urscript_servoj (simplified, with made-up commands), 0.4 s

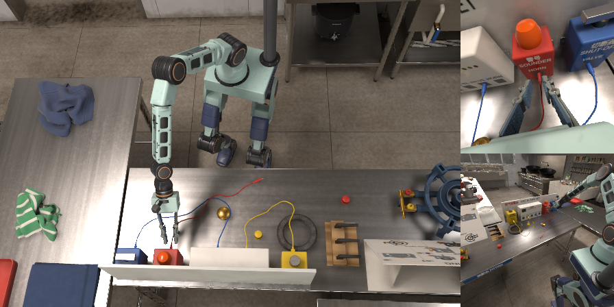R joints 23 52 24 87 30 8 118, 767 2 95, 64 24 -73, 35 -94 0, 27. Torso joints 342. Base. Camera 1092 478 1758, -39 -20 -90, -32 94 -7
servoj([0.3964, 0.9006, 0.4186, 1.5164, 0.5159, 0.1379, 2.0539])
rq_move(206)
set_torso([0.342])
set_base([0.000, 0.000, 0.0000])

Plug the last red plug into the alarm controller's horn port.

servoj([0.6437, 0.8844, 0.6742, 1.6362, 0.3364, 0.2985, 1.8569])
set_base([0.000, 0.000, 0.0001])
